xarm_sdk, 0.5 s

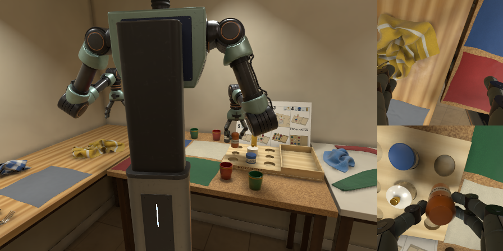R 321 -298 134, 0 -1 -100, -1 100 -1, 33, tips 0 -26 145, 12 24 147, -12 24 147. L 405 358 224, 0 0 -100, 0 -100 0, 126, tips 0 75 145, 12 -74 147, -12 -74 147. Base. Camera -780 -185 510, 95 11 -28, 11 -99 -2
right.set_servo_cartesian([321.2, -297.9, 134.4, -179.7, 0.2, -179.5])
right.set_gripper_position(221)
right.move_thumb(0.0, -25.7, 145.4)
right.move_index(11.5, 24.5, 146.7)
right.move_middle(-11.5, 24.0, 146.7)
left.set_servo_cartesian([404.6, 357.7, 223.8, 179.7, -0.2, 0.0])
left.set_gripper_position(850)
left.move_thumb(0.0, 75.1, 145.4)
left.move_index(11.5, -74.1, 146.5)
left.move_middle(-11.5, -74.1, 146.5)
base.move(0.0, 0.0, 0.0)

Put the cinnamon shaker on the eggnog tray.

right.set_servo_cartesian([353.3, -308.1, 105.3, -179.6, 0.1, -179.5])
right.set_gripper_position(122)
right.move_thumb(0.0, -17.8, 143.4)
right.move_index(11.5, 18.3, 145.3)
right.move_middle(-11.5, 18.2, 145.4)
left.set_servo_cartesian([405.7, 358.1, 223.3, 179.7, -0.1, 0.0])
base.move(-0.1, -0.1, 0.0)
